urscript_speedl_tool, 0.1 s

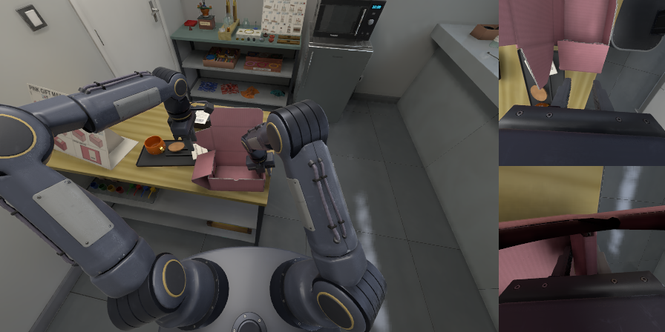R 69 692 453, 24 97 0, 97 -24 -2, 32. L -202 487 449, 1 100 0, -2 0 -100, 35. Base. Head 0 54. Camera 718, 0 81 58, 100 0 0

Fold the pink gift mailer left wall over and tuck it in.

speedl(in_tool([0.000, 0.000, 0.000, 0.00, 0.00, 0.00]), a=5) # right
rq_move(180) # right
speedl(in_tool([-0.017, -0.174, -0.018, -0.19, -0.07, 0.01]), a=5) # left
rq_move(173) # left
set_base([0.000, 0.000, 0.00])
set_head([0.00, 0.00])
